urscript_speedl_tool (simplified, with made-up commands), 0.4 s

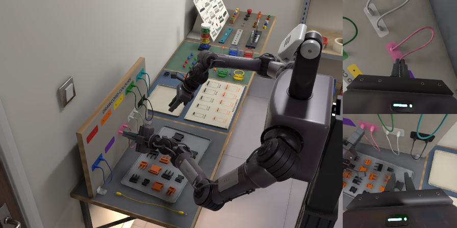R -2 1107 1432, -56 83 0, 1 0 100, 24. L -198 1142 1290, -87 10 48, -19 83 -52, 2. Base. Camera 1276, 0 63 78, 100 0 0

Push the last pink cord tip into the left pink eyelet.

right: speedl(in_tool([0.000, 0.000, 0.000, 0.00, 0.00, 0.00]), a=5)
right: rq_move(200)
left: speedl(in_tool([0.000, 0.000, 0.000, 0.00, 0.00, 0.00]), a=5)
left: rq_move(199)
set_base([0.000, 0.000, 0.000])
